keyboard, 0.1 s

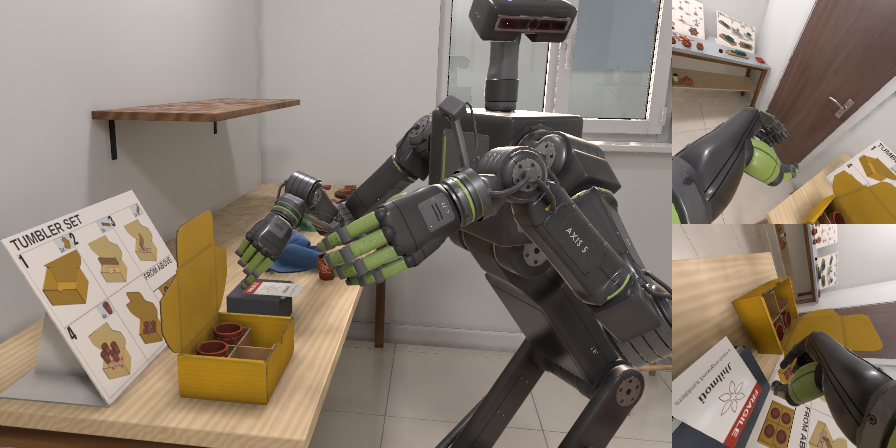R -171 395 1145, -59 81 0, -3 -2 -100, 11, tips 15 28 124, 15 65 125, 7 43 74, -10 41 66, -22 39 60. L 6 193 697, -80 48 36, 41 -1 91, 40, tips 15 -19 124, 21 -74 126, 4 -74 125, -12 -75 122, -27 -77 109. Base. Camera 507, 0 24 97, 100 -1 0

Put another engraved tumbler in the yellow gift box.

R> d3 f1 w23 e1 l1
